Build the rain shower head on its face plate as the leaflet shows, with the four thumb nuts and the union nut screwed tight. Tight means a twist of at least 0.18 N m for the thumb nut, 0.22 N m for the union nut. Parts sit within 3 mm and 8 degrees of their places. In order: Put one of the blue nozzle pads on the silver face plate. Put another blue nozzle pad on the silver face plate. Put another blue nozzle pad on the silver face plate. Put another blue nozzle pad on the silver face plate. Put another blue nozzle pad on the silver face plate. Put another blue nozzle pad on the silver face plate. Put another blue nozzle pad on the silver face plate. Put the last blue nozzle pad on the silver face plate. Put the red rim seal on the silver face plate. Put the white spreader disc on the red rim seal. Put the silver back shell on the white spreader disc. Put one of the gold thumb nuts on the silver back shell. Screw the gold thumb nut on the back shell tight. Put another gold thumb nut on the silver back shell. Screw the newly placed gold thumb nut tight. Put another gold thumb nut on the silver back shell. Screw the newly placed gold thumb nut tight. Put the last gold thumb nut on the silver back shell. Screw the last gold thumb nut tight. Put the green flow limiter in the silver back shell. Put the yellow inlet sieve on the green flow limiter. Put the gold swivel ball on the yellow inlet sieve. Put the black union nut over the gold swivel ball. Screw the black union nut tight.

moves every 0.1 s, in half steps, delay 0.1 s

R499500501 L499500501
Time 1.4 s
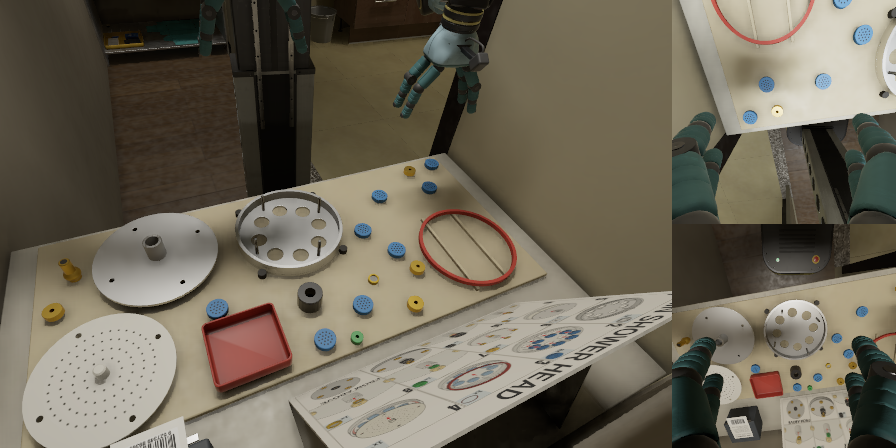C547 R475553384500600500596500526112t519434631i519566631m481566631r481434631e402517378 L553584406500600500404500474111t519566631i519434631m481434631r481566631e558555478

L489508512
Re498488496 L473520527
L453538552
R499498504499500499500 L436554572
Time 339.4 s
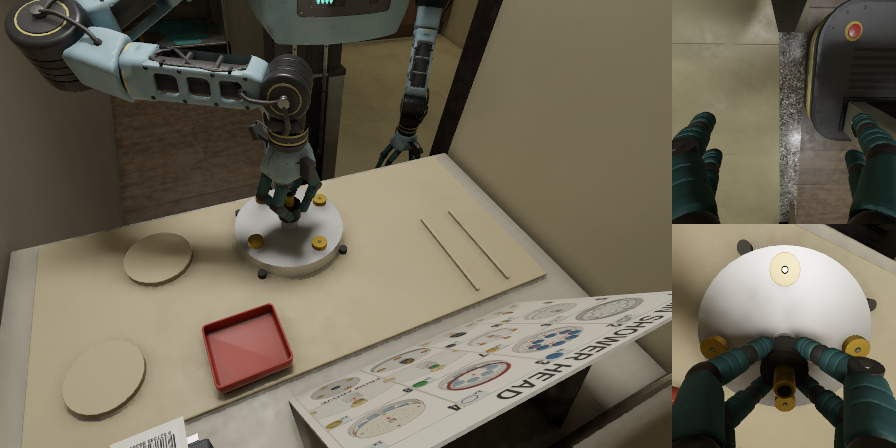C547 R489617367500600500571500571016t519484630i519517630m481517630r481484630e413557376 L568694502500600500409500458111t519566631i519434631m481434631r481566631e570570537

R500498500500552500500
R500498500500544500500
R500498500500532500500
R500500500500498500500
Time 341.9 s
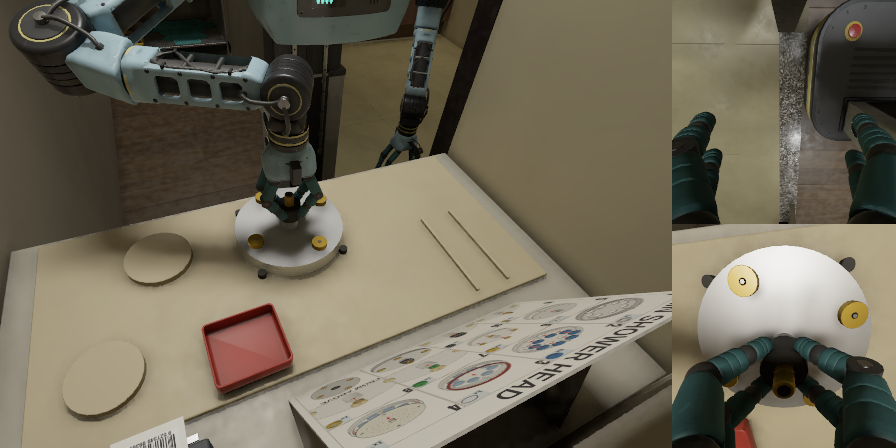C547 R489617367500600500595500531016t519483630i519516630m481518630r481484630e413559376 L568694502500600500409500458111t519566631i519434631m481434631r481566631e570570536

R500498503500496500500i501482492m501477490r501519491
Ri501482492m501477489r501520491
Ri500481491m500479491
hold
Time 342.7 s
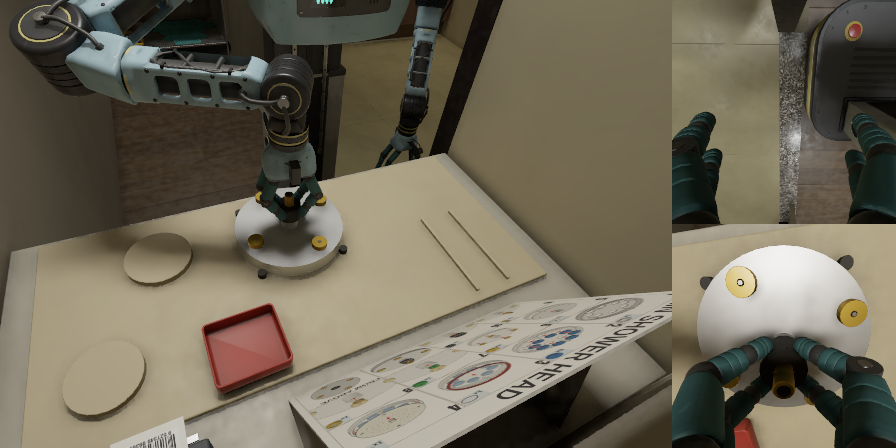C547 R489617367500600500596500529016t519484630i519516630m481518630r481483630e413559377 L568694502500600500409500458111t519566631i519434631m481434631r481566631e570570536

R499498501500528500500
R499500501500500500500
hold
hold
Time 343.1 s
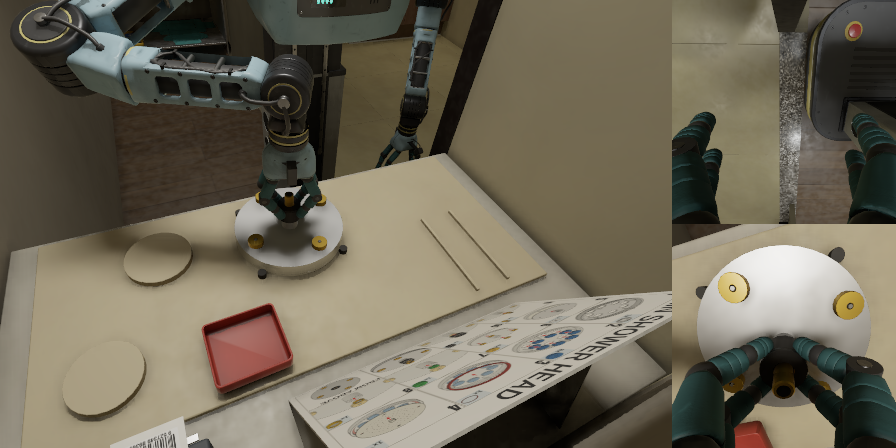C547 R489617367500600500598500520015t519484630i519515630m481518630r481484630e413559377 L568694502500600500409500458111t519566631i519434631m481434631r481566631e570570537

hold
hold
R499498501500482500500
R499498501500458500500
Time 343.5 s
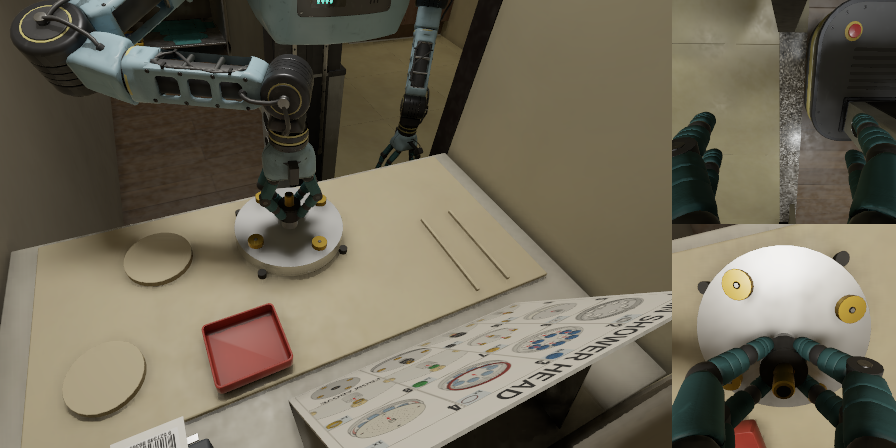C547 R489617367500600500597500524015t519484630i519516630m481518630r481483630e413559377 L568694502500600500409500458111t519566631i519434631m481434631r481566631e570571536

R499498501500434500500
R499498501500418500500
R499498501500410500500
R499498501500412500500
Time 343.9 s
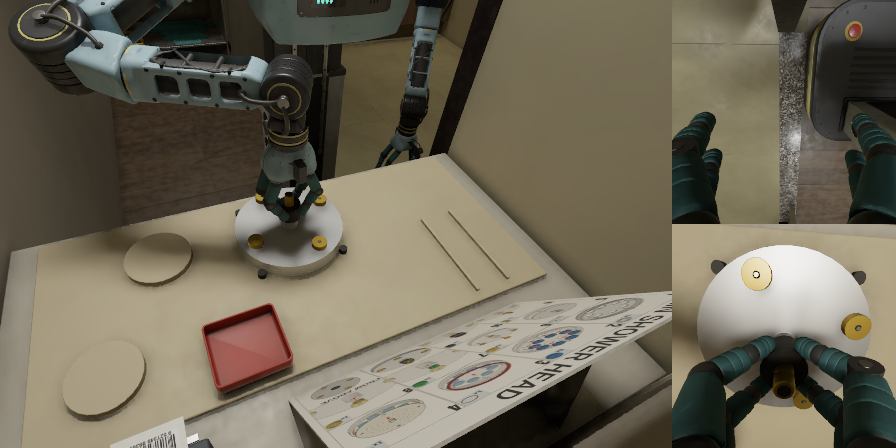C547 R489617367500600500584500554014t520486629i519517630m481516630r481483630e413558377 L568694502500600500409500458111t519566631i519434631m481434631r481566631e570570536

R497498503500424500500
R497498503500440500500i500478490m500482492r500522490
R497498503500462500500i500480491r500521491
hold
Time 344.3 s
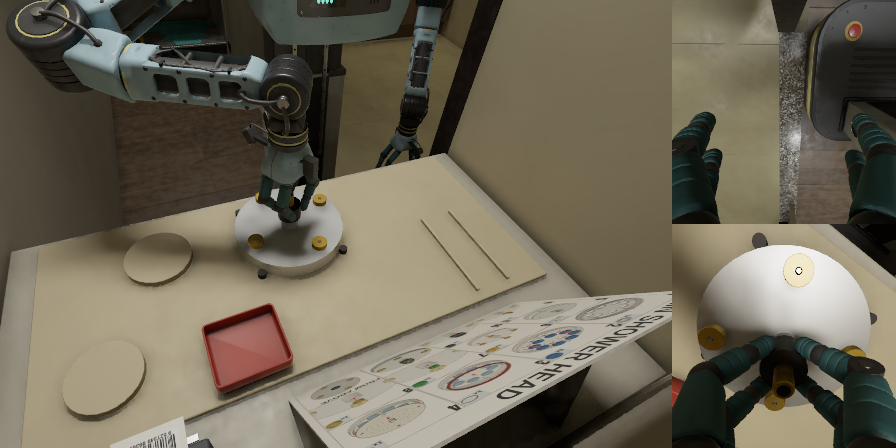C547 R489617367500600500552500586015t520486630i519516630m481516630r481483630e413558376 L568694502500600500409500458111t519566631i519434631m481434631r481566631e570570537

hold
hold
hold
R499498501500526500500
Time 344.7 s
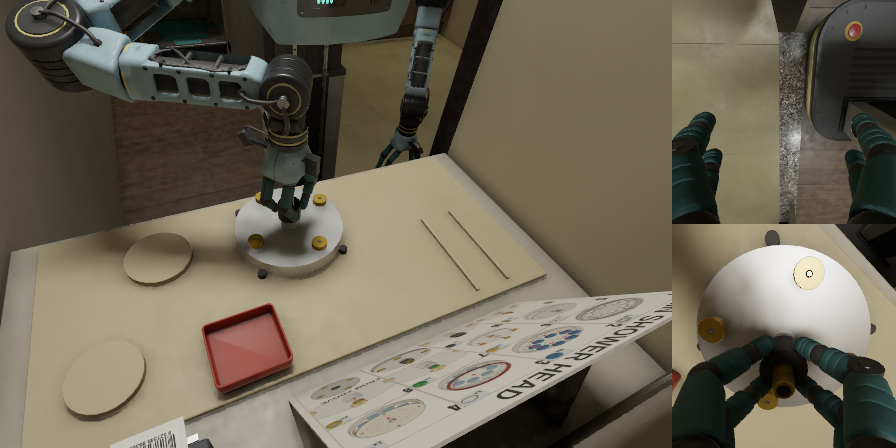C547 R489617367500600500544500590015t520485630i519516630m481516630r481483630e413557376 L568694502500600500409500458111t519566631i519434631m481434631r481566631e570570537

R499498501500550500500
R499498501500564500500
R499498501500564500500
R499498501500560500500
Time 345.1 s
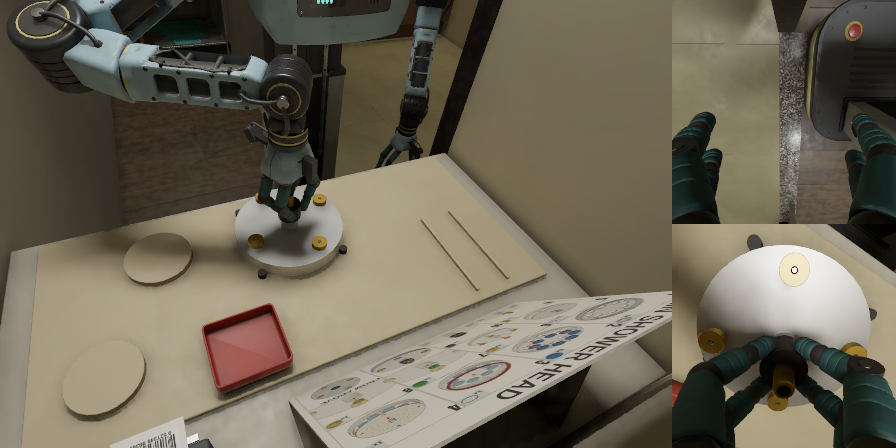C547 R489617367500600500563500578015t520485630i519516630m481516630r481483630e413558376 L568694502500600500409500458111t519566631i519434631m481434631r481566631e570570536

R497498503500552500500
R497498503500542500500
R497498503500534500500
R499498501500530500500
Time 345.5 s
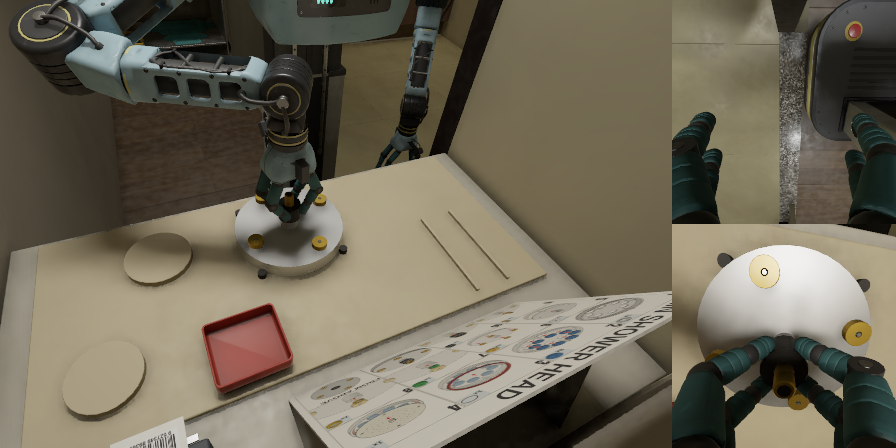C547 R489617367500600500584500554015t520485630i519516630m481517630r481484630e413559377 L568694502500600500409500458111t519566631i519434631m481434631r481566631e570570537

R499498501500528500500
R499498501500528500500
R499498501500528500500e499496499
R500498503500524500500
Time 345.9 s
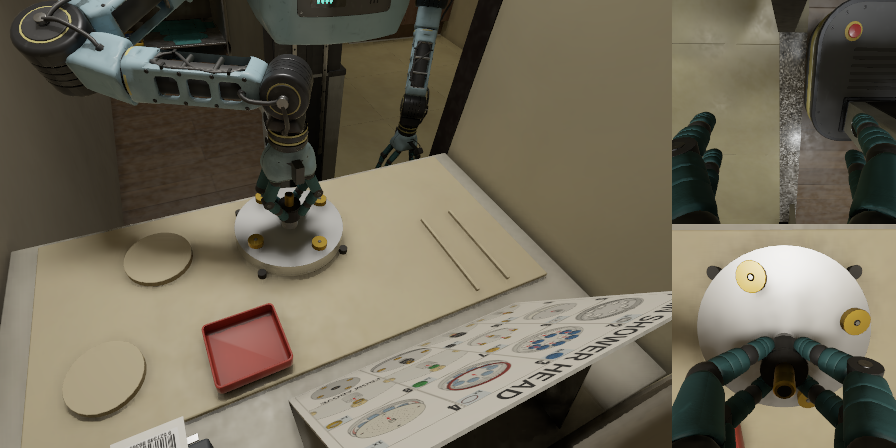C547 R488617367500600500592500540015t519484630i519516630m481518630r481484630e413559377 L568694502500600500409500458111t519566631i519434631m481434631r481566631e570570536

R500498503500518500500
R499500501500498500500
hold
hold
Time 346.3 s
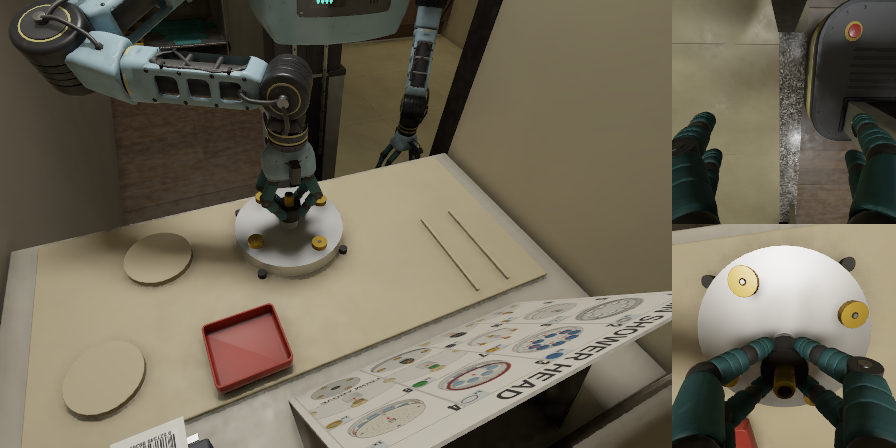C547 R488617367500600500595500533015t519484630i519516630m481518630r481484630e413559377 L568694502500600500409500458111t519566631i519434631m481434631r481566631e570570536

hold
hold
R499498501500510500500
R500498503500518500500
R501498501500524500500
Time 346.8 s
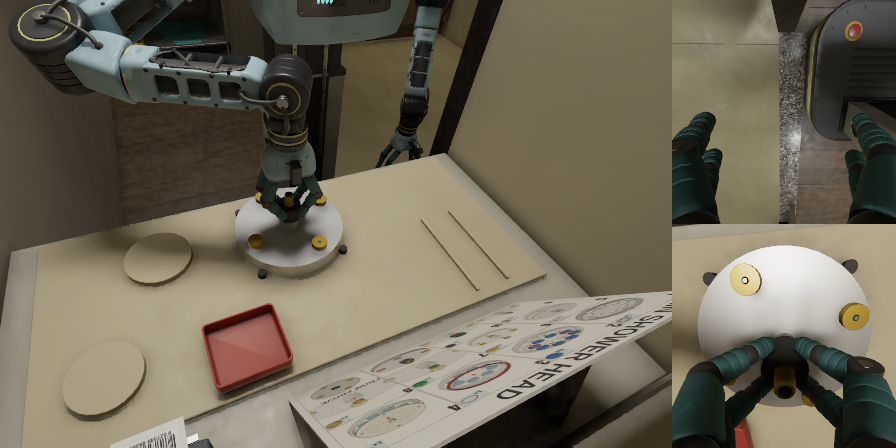C547 R488617367500600500594500534015t519485630i519516630m481518631r481484630e413559377 L568694502500600500409500458111t519566631i519434631m481434631r481566631e570571536

R501498501500526500500
R500498503500528500500
R500498503500528500500
R499498501500524500500t500512495i500481492m500478490r500519491
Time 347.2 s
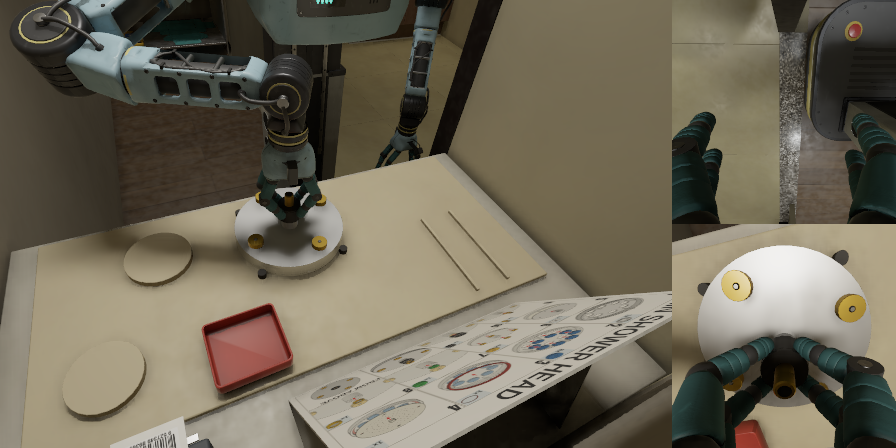C547 R488616367500600500598500521015t519484630i519516630m481518631r481484630e413559377 L567694502500600500409500458111t519566631i519434631m481434631r481566631e570570536

R499498501500518500500
R499498501500514500500
R499498501500512500500
R499498501500512500500
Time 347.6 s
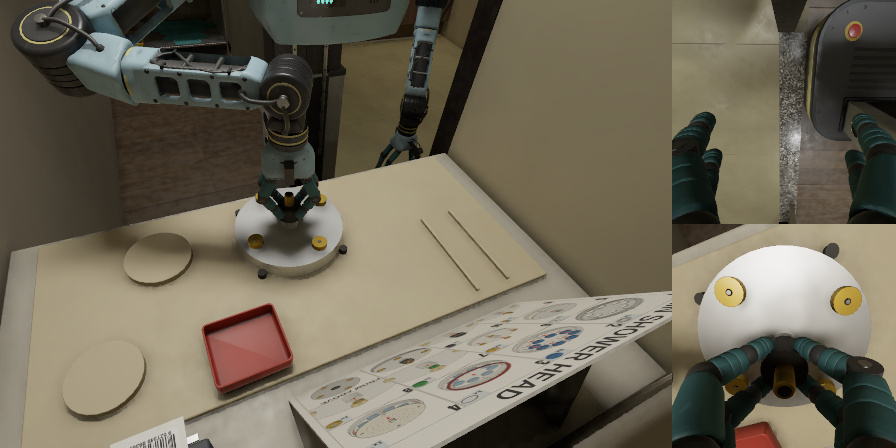C547 R488616367500600500599500511015t519484630i519516630m481518631r481484630e413560377 L568694502500600500409500458111t519566631i519434631m481434631r481566631e570570537

R499498501500512500500
R499498501500514500500
R499498501500514500500
R499498501500512500500
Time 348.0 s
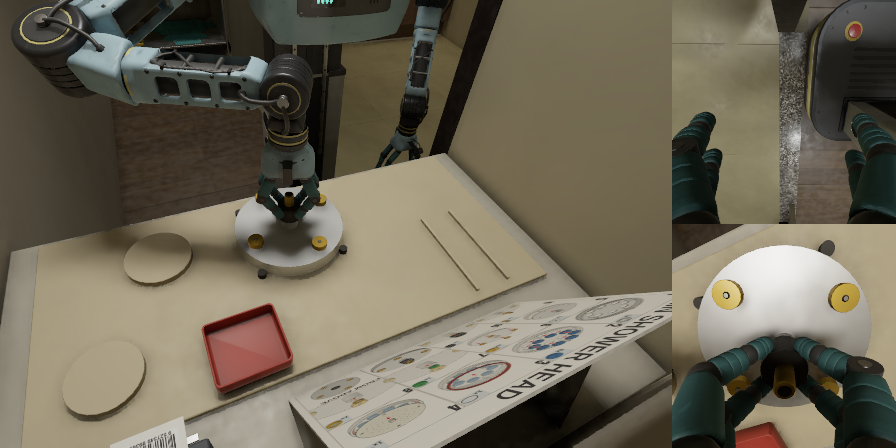C547 R488616367500600500600500506015t519484630i519516630m481518631r481484630e413560377 L568694502500600500409500458111t519566631i519434631m481434631r481566631e570570537

R499498501500512500500
R499498501500512500500
R499498501500514500500
R499498501500518500500
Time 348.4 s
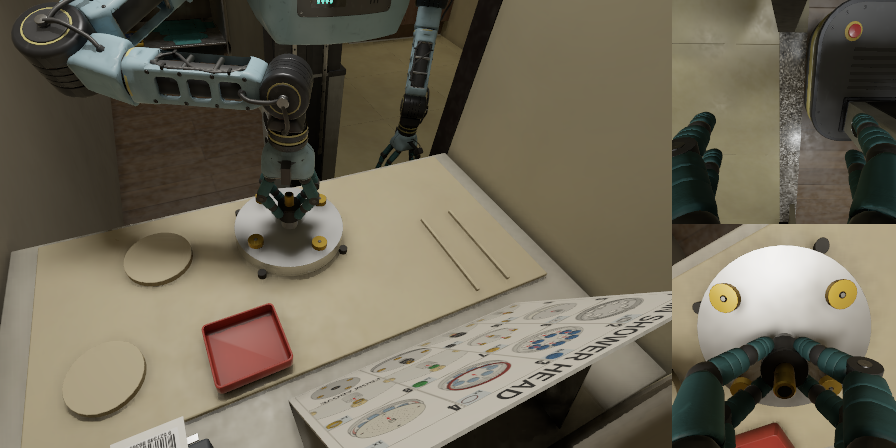C547 R488616367500600500600500501015t519484630i519516630m481518631r481484630e413560377 L568694502500600500409500458111t519566631i519434631m481434631r481566631e570570536

R499498501500524500500
R499498501500528500500
R499500501500500500500
hold
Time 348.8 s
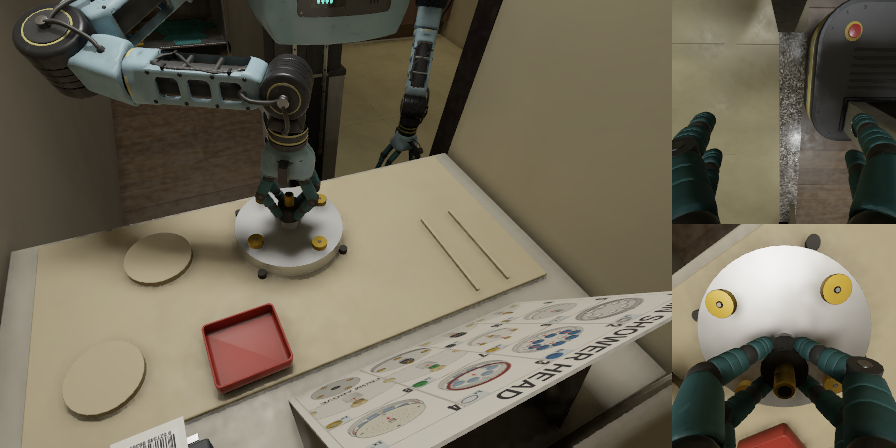C547 R488617367500600500600500491015t519484630i519515630m481518631r481484630e413560377 L568694502500600500409500458111t519566631i519434631m481434631r481566631e570570537

hold
hold
hold
R499498501500510500500
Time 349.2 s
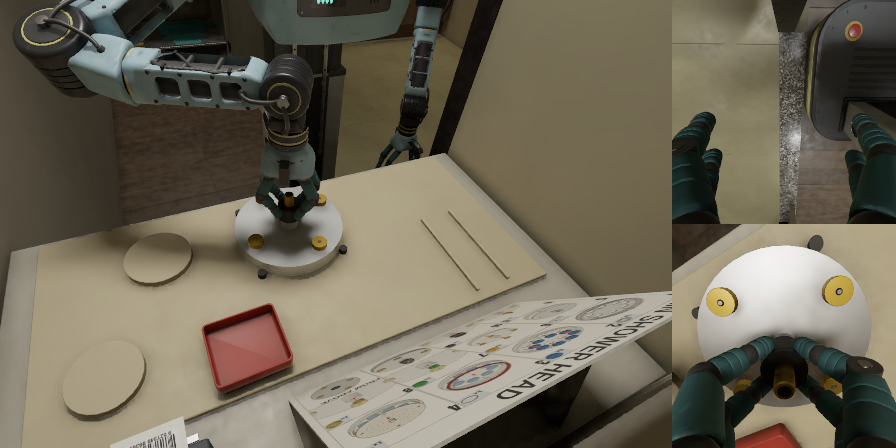C547 R489617367500600500600500495014t520485629i519516630m481518630r481484630e413560377 L568694502500600500409500458111t519566631i519434631m481434631r481566631e570570536

R499498501500520500500
R499498501500526500500
R499498501500528500500
R499498501500528500500
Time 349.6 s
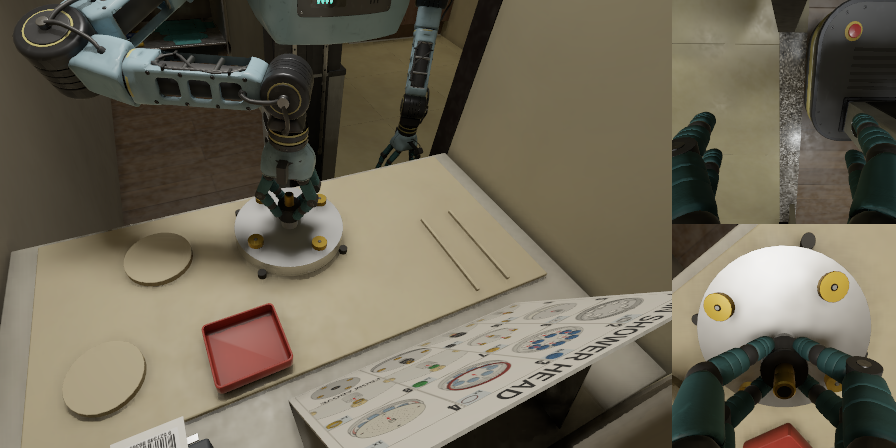C547 R489617367500600500599500486014t520485629i519515630m481518630r481484630e413560377 L568694502500600500409500458111t519566631i519434631m481434631r481566631e570571536

R499500501500496500500
hold
hold
hold
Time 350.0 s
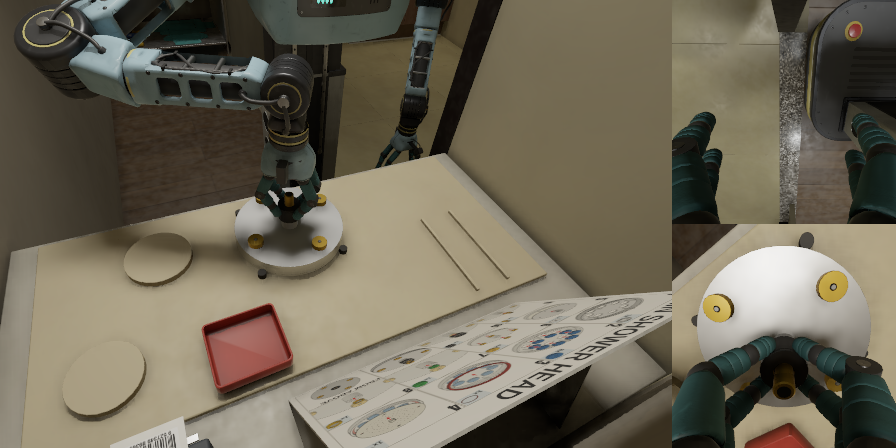C547 R489617367500600499599500487013t520486629i519515630m481518630r481483630e413561377 L568694502500600500409500458111t519566631i519434631m481434631r481566631e570570537

hold
R497498500500512500500
R497498500501520499500
R497498500501526499500
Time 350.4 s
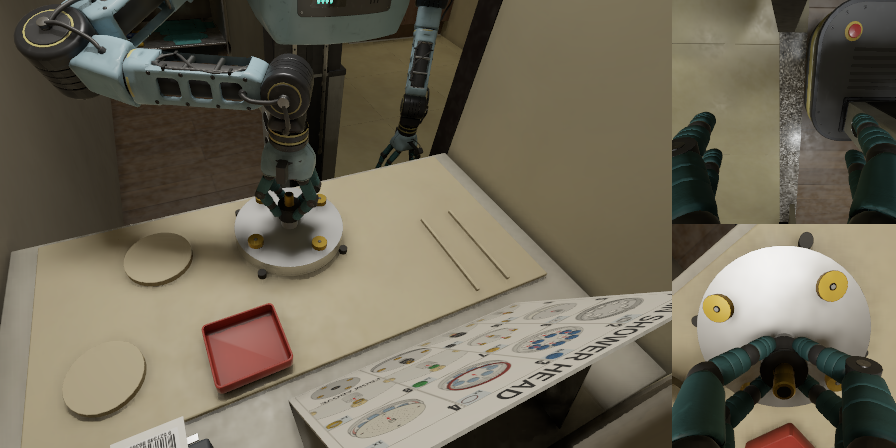C547 R489617367500600499599500485013t520486629i519515630m481518630r481483630e413561377 L568694502500600500409500458111t519566631i519434631m481434631r481566631e570571536

R497498500501528499500
R497498500500530500500
R499500501500494500500
hold
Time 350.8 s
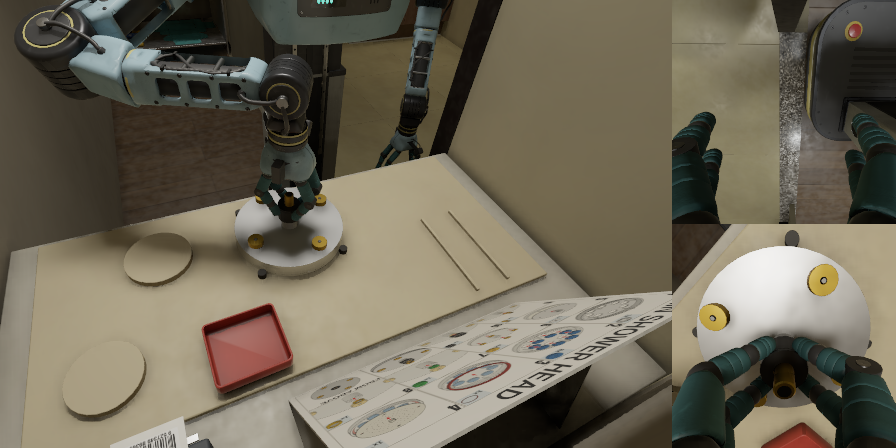C547 R489617367500600500596500472013t520486629i519515630m481518630r481483630e413561378 L568694502500600500409500458111t519566631i519434631m481434631r481566631e570570537

hold
hold
hold
R497498500500512500500
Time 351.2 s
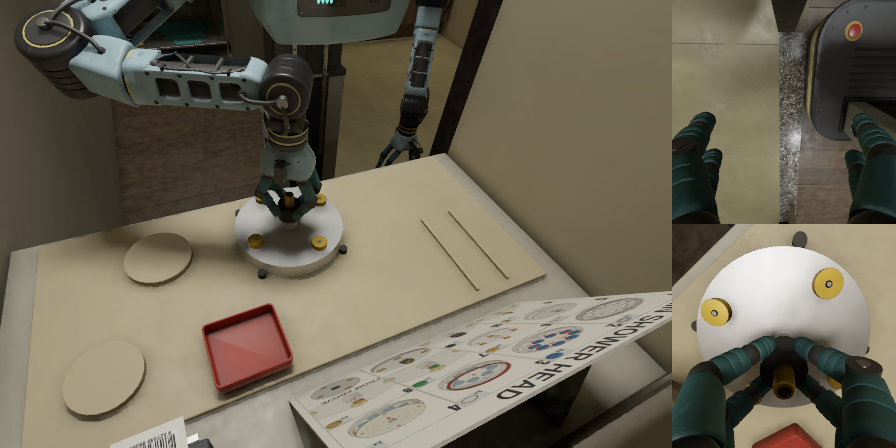C547 R489617367500600500598500480012t520486629i519515630m481518630r481483630e413561378 L568694502500600500409500458111t519566631i519434631m481434631r481566631e570570536

R497498500500522500500
R497498500500528500500
R497498500500528500500
R499500501500500500500
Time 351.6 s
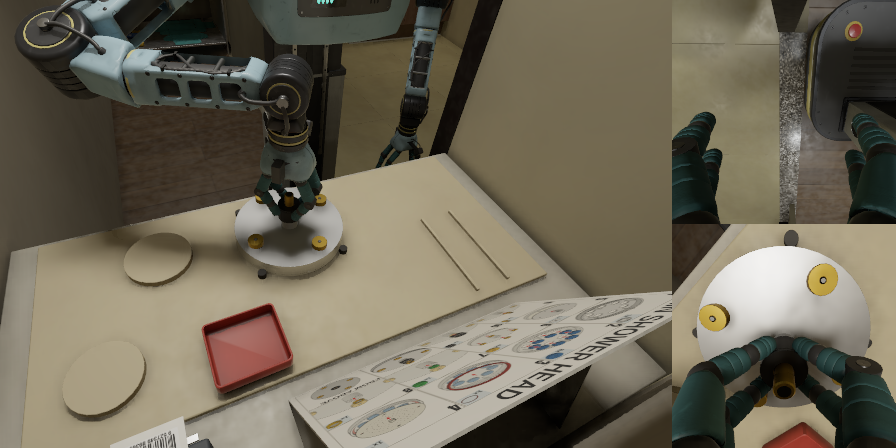C547 R489617367500600500596500471012t520486629i519515630m481518630r481483630e413561378 L568694502500600500409500458111t519566631i519434631m481434631r481566631e570571537

R499500501500492500500
hold
hold
hold
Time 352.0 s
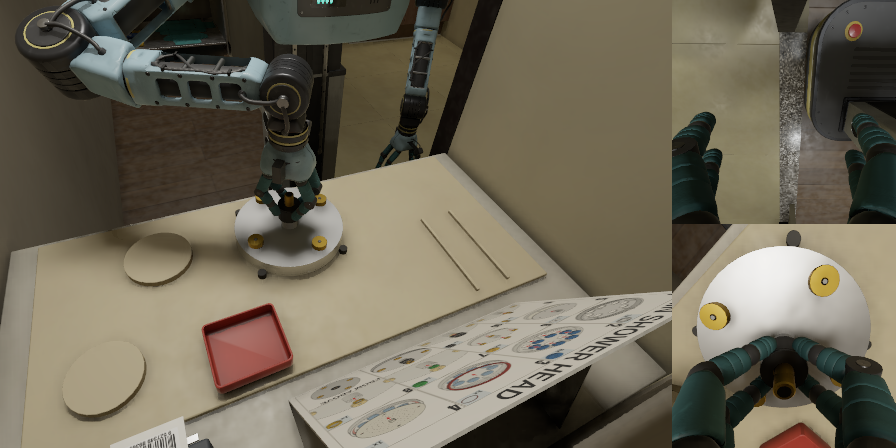C547 R489617367500600500597500475012t520486629i519515630m481518630r481483630e413561378 L568694502500600500409500458111t519566631i519434631m481434631r481566631e570570536

R497498500500482500500
R497498500500460500500
R497498500500434500500
R497498500500420500500
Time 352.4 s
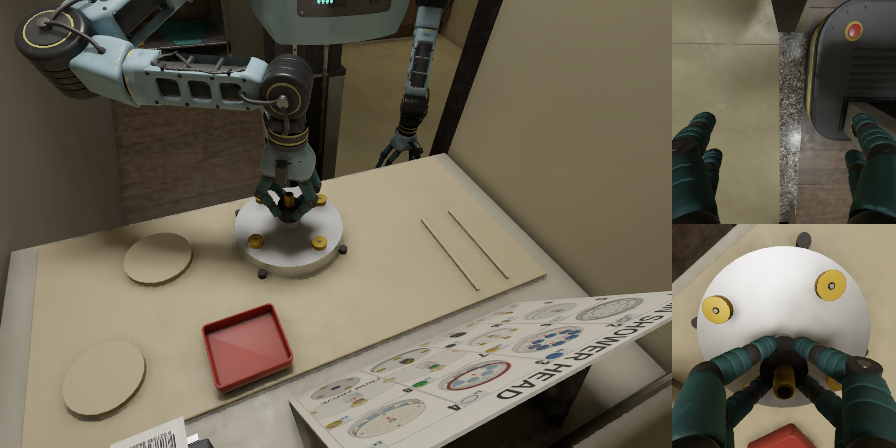C547 R489617367500600500599500489012t521488629i519515630m481517630r481482630e413561378 L568694502500600500409500458111t519566631i519434631m481434631r481566631e570571536

R497498500500410500500
R497498500500412500500
R497498500500424500500
R497498500500440500500
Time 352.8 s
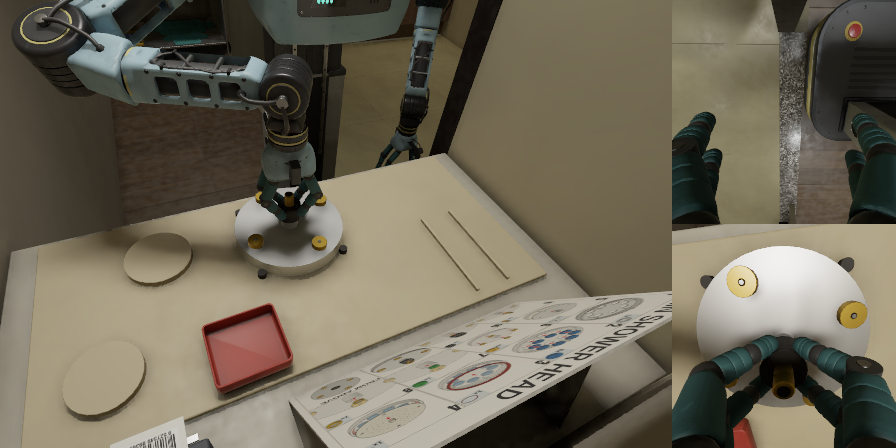C547 R489617367500600500593500537011t521488629i519515630m481517630r481482630e413560377 L568694502500600500409500458111t519566631i519434631m481434631r481566631e570570536

R497498500500462500500
hold
hold
hold
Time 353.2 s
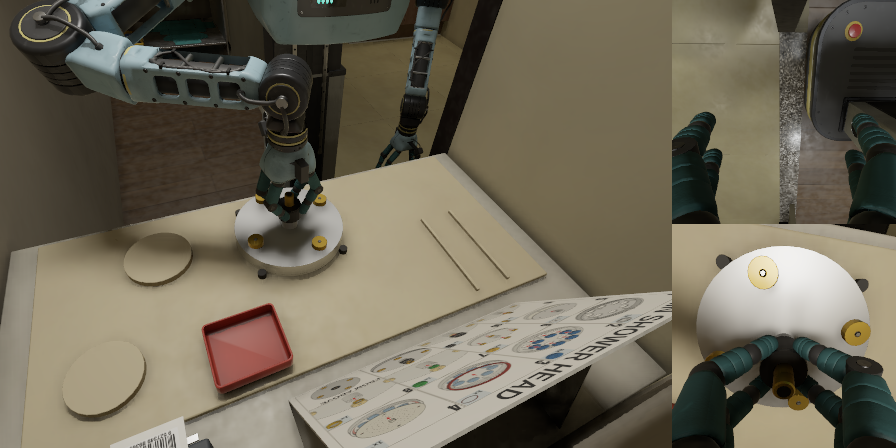C547 R489616367501600500583499556011t521488629i519515630m481517630r481482630e412559377 L568694502500600500409500458111t519566631i519434631m481434631r481566631e570570537

hold
R497498500500524500500
R497498500500548500500
R497498500500564500500
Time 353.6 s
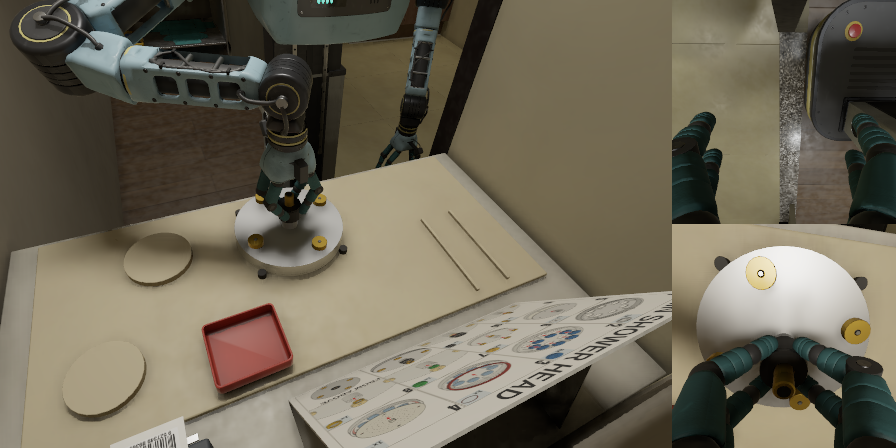C547 R489616367501600500586499550011t521488629i519515630m481517630r481482630e412559377 L568694502500600500409500458111t519566631i519434631m481434631r481566631e570570537

R497498500500564500500
R497498500500560500500
R497498500500552500500
R497498500500544500500
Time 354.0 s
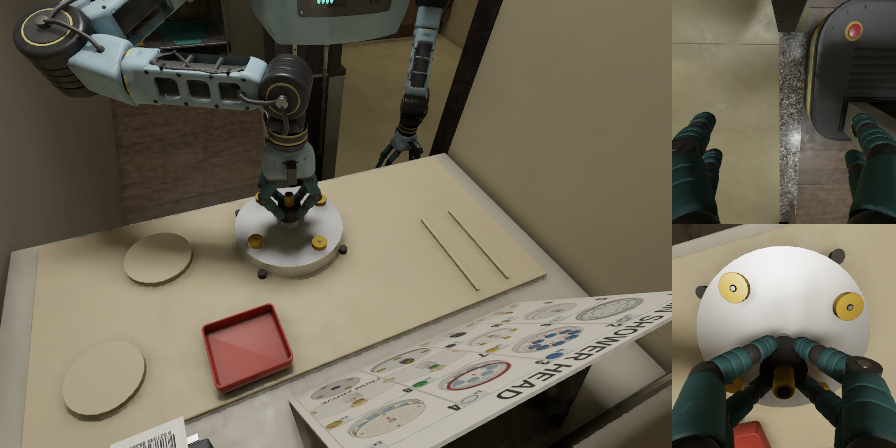C547 R489616367501600500599499516011t521487629i519515630m481517630r481482630e413560378 L568694502500600500409500458111t519566631i519434631m481434631r481566631e570570537

R497498500500534500500
R497498500500530500500
R497498500500528500500
R497498500500524500500
